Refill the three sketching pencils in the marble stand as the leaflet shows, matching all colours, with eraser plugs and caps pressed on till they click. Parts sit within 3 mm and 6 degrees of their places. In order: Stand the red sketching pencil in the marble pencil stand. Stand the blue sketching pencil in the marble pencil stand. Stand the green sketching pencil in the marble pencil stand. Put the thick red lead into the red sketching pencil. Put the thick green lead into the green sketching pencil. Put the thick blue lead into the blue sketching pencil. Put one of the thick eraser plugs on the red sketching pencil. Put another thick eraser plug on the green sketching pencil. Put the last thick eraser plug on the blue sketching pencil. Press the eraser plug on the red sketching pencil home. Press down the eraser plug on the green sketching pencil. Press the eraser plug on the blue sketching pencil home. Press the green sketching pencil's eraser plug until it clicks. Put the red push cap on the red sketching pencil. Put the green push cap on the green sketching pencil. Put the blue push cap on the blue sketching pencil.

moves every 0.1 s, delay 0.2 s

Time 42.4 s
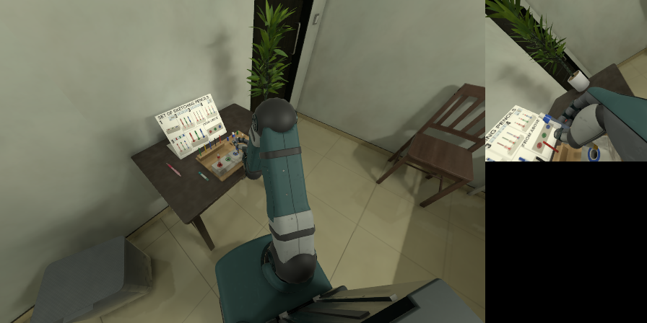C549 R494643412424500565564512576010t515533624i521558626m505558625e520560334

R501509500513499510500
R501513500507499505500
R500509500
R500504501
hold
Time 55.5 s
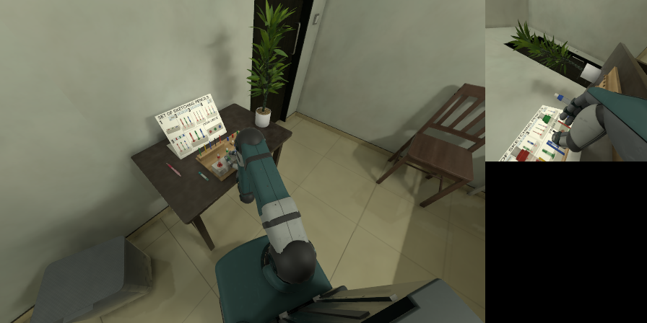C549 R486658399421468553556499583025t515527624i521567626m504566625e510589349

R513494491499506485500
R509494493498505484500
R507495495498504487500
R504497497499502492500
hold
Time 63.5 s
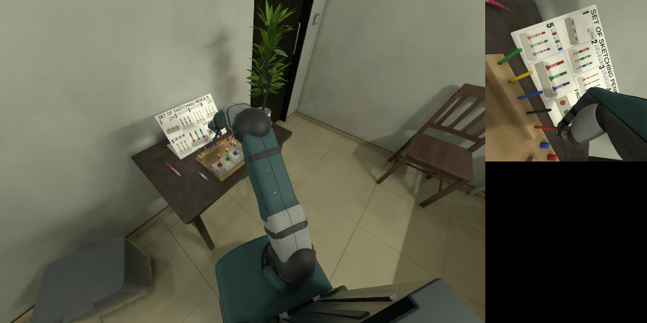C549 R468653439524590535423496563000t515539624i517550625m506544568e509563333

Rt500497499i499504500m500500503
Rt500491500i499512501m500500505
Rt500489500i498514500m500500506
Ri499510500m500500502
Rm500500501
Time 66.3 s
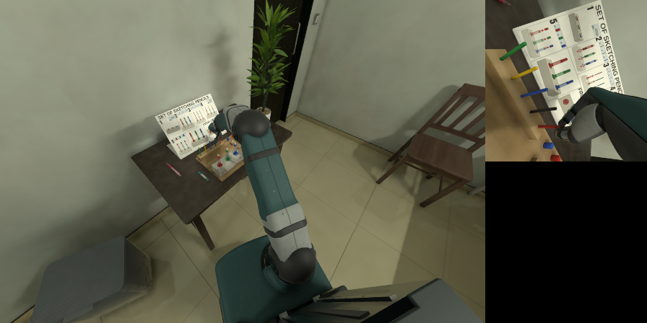C549 R468657440525590535423496564000t515535625i517552626m506544574e508565335

Rt501505498m500500497
Rm500500497
hold
hold
R500496500
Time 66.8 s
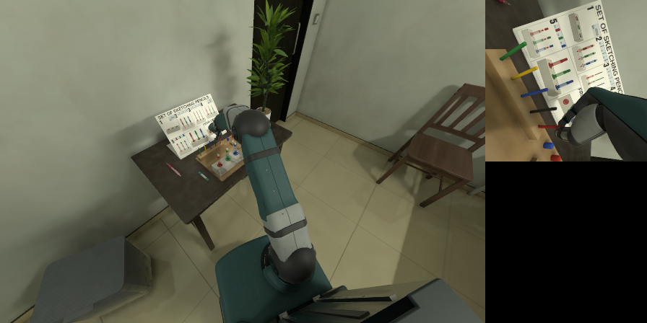C549 R468657440525590535423496564000t515536624i517553626m506544570e508565335

R501491500
R501486500
R501483501499501500500
R501481501
R501482501
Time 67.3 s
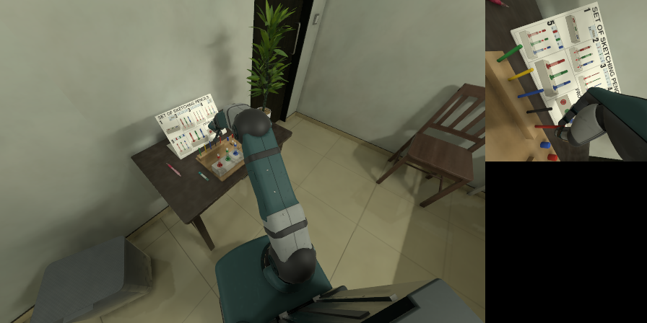C549 R468652440525591535423497564000t516536624i517553626m506544569e509563334

R500489500
R500496500
hold
hold
R501493490501500501500
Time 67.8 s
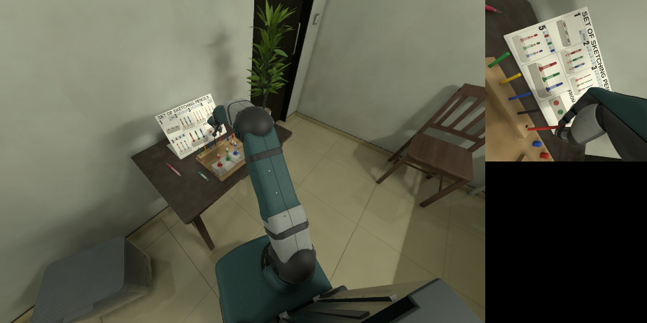C549 R468647440525591534423497564000t516536624i517553626m506544569e510561332

R501486480502499501500
R502478468
R502476461500498501500
R502475458500498500500
R503475457500498500500
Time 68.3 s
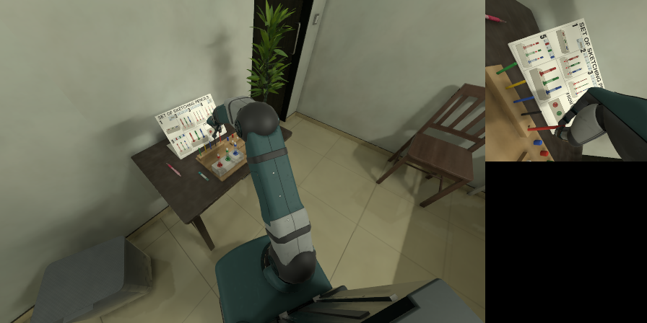C549 R469639428523590537422494563000t516536624i517553626m506544569e513551322

R503475456500497500500
R503476455501497500500
R504476455501497501500
R504477456501497501500
R503479457502496501500
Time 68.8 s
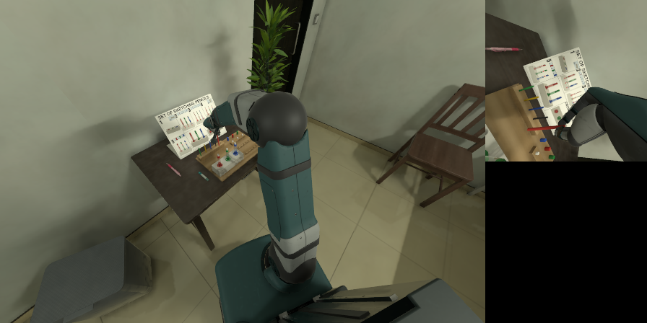C549 R471626405520589540419492558000t516536624i517553626m506544569e520537301

R503484461503496501500
R502495474
R501506488500499501500
R500508497500500500500
R500504499
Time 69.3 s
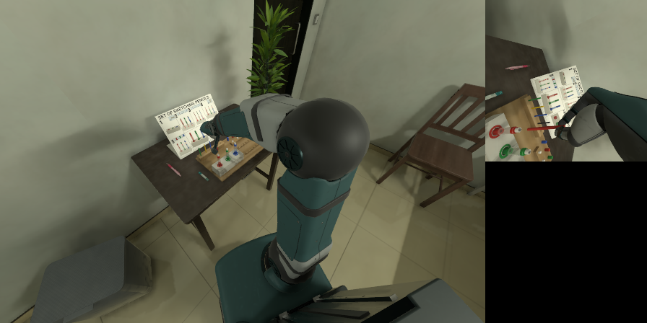C548 R472620390516588545417488554000t516536624i517553626m506544569e526533286

hold
hold
R500504501
R500507501
R500507501i500495498m500500499
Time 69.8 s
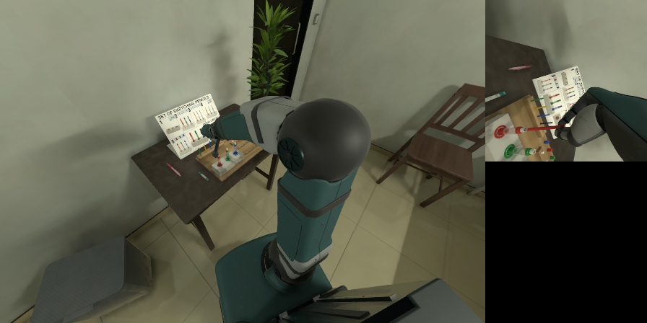C549 R472622389516588545417488554000t516536624i517553626m506544569e526533286

R500505500
R500504499
R500503500
R500502500
Rt500502500
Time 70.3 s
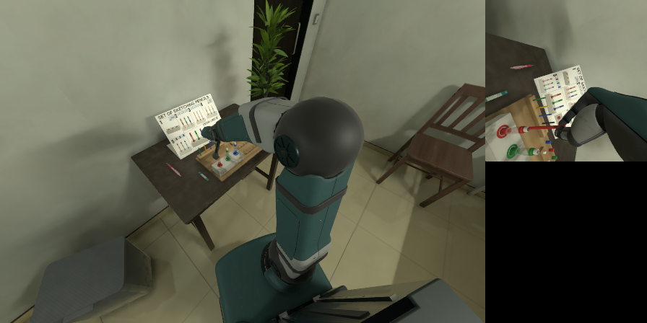C549 R472625389516588545417488554000t516537624i517551625m506544568e525533288

hold
Rt499503501i500500501m500500506
hold
Rt500505500
Rt500504499i500497499m500500501
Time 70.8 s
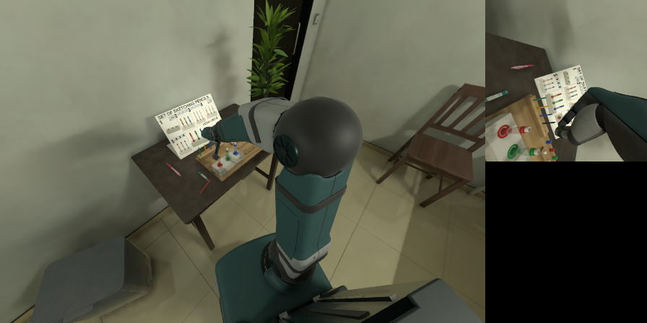C549 R472625389516588545417488554000t515539625i517552626m506543573e525533288

Rt501505498i501494498m500500498
Rt500504498m500500497
Ri501496499
Rt500496501i499507502
Rt500479503i498523503m500500501
Rt499466503i498544501m500500502
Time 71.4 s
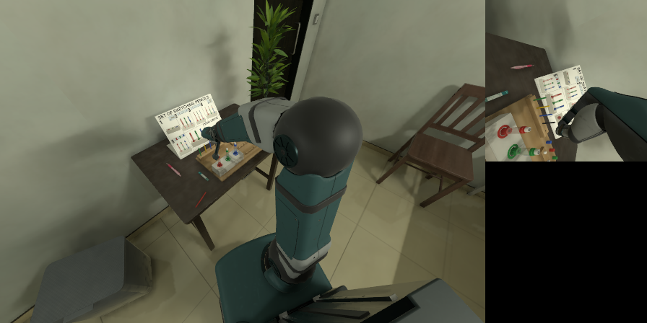C549 R472625389516588545417488554000t515540624i517553626m506544571e525533288

Rt501461500i500543498m500500503
Rt501470497
Rt500478496i500517496
Rt500488497
hold
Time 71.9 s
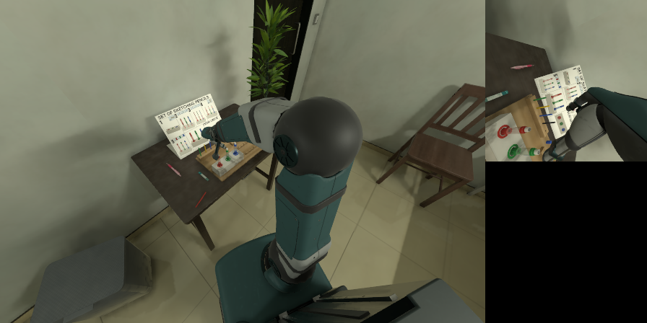C549 R472625389516588545417488554063t515494625i516601625m506544574e525533288

Ri500502499
R499503498t500509501i500491501
R495512490498499500500t500511501i500487501
R491522481496498500500t500513500i500490500
R486531473495497500500t500510496i500495498
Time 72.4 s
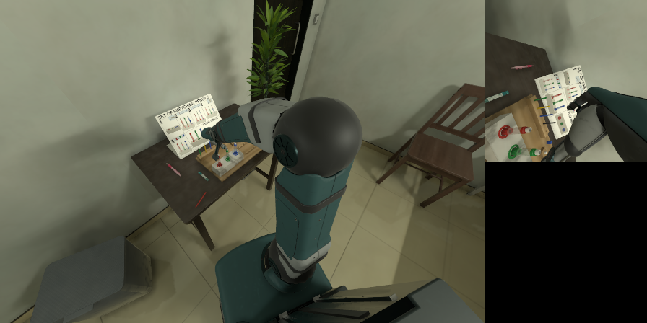C549 R471627388516589544416488554058t515496625i515595627m506544574e525533288

R484537468494497501500t500511490i500493489
R483539465494496501500t500512483i500489482
R483539465494496500500t501510486i501490484
R482539464494495500500t500511491i501491491
R481539464494495500500t501511497i502490498
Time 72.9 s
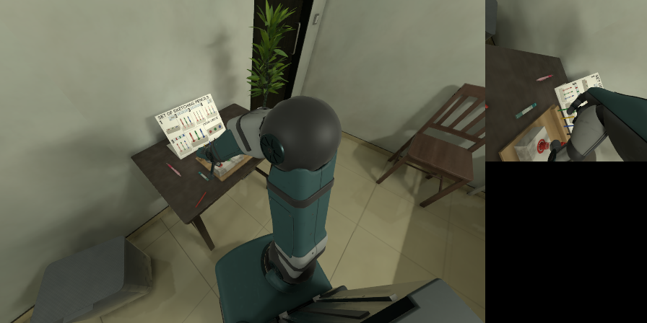C549 R463648370513593535413494548030t516516608i516578608m506544574e520535292

R481538464494495500500t501513499i501488500
R482538464494495500500t501509500i501489500
R482536464494496500500i501495500
R484533468494497500500i500497500
R489527479496498500500t500496500
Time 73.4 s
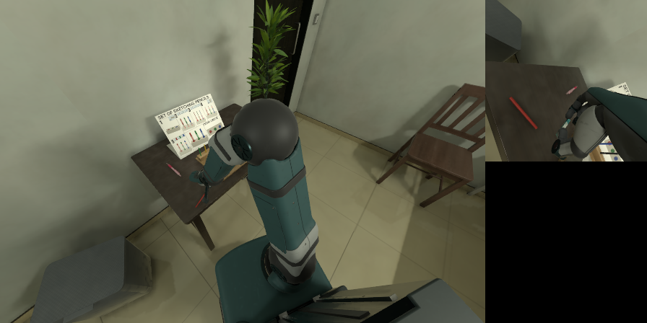C549 R454668351511596526409499541009t517530607i518564608m506544574e508539298

R494520490t500497499i501495499m500500498
R497510496499500500500t500502500i500499500m499500500
R498503498t500502499i500498499m500500499
Rt500501500i500501500m500500501
Rt500500499i500499499
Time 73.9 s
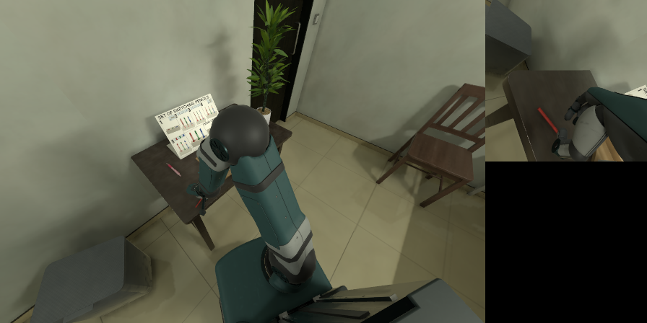C549 R452675347510597523409500540008t517530607i518561608m506544574e502543302

R500501500t501500500i500501500
R500507500t500502499i500498499m500500499
R500512500500501500500t500504499i500496499m500500497
R500514500t500505498i501495498
R500513499t500500501i500502501m500500502
R500509499500500500500m500500502
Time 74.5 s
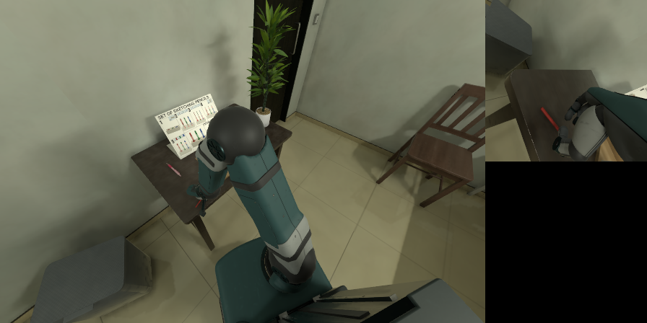C549 R452678347510597523409500541004t518532605i518559606m506543572e499546304

R500506500t500498502m500500502
R500504500m500500501
R500503500
hold
Ri499501501
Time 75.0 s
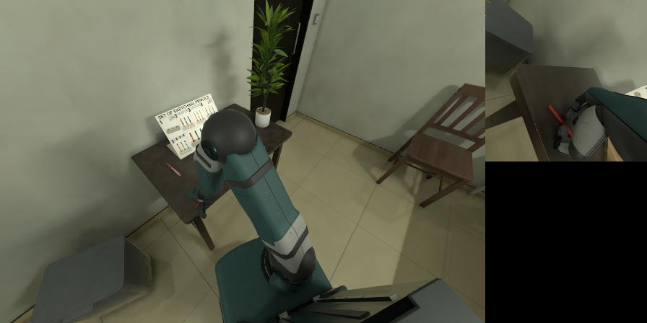C549 R451682347510597523409500541006t518532607i518561607m506543574e496548306

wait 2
Rt500505500i500496501
hold
Ri500495501
Rt500502500i500495500
Ri501495500
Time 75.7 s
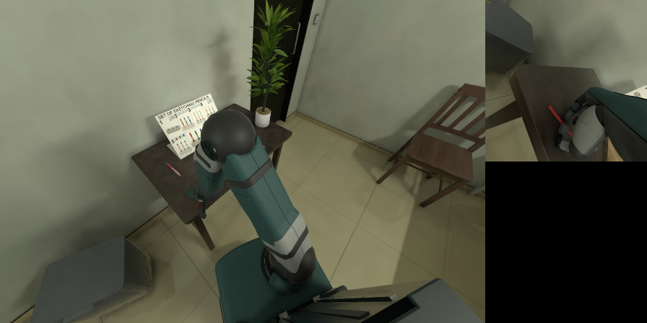C549 R451682347510597523409500541000t518536606i518558608m506543574e496548306

Rt500501500i501495500
Rt500498499i500500501
Rt500501498i500499499m500500499
Rt500503498i500497498m500500497
hold
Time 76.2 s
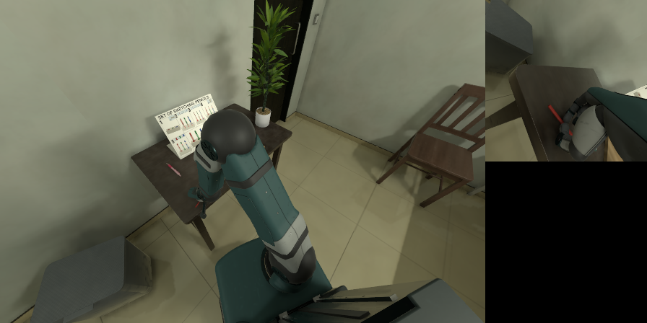C549 R451682347510597523409500541000t517536606i519554607m506543574e496548306

Rm500500497
Rm500500497
Rm500500497
R501500500m500500497
R501497500
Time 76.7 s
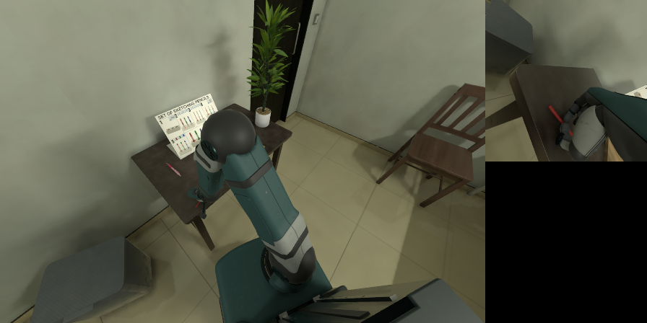C549 R451682347510597523409500541000t517537606i519553607m506543569e496548306

R501493500i500498500m500500497
R500490500t500502499i500499500m500501498
R500489500t501502499m500501499
R500486500i500498499m500500501
R500482500
